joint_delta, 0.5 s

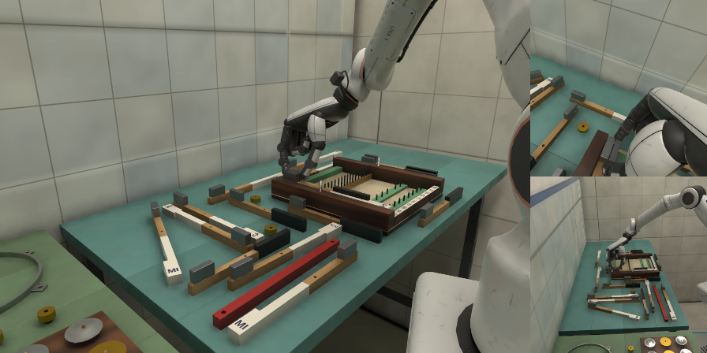R joints 65 41 84 36 61 -88, 486 -499 74, 11 33 -94, 95 -32 -1, 20, tips 22 37 177, 21 94 178, 9 63 93, -14 59 83, -30 58 75. Torso joints 486. Base. Camera 188 339 350, 39 -86 -31, -91 -41 -1

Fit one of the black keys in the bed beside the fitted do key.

R501499502502501498505t500496500i500504500m500500500r500500500l500500500
